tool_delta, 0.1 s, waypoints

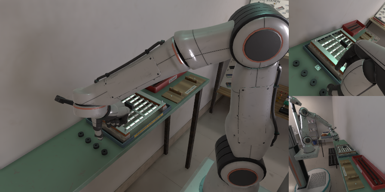R -161 599 617, -16 98 7, 36 -1 93, 28, tips 21 32 177, 21 101 178, 9 62 106, -14 57 93, -30 56 84. Base. Camera 1570, -1 58 81, 100 2 0

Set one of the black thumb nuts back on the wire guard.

R498466512502502495495t500502500i500498500m499500500r500500501l501500500 B500500500
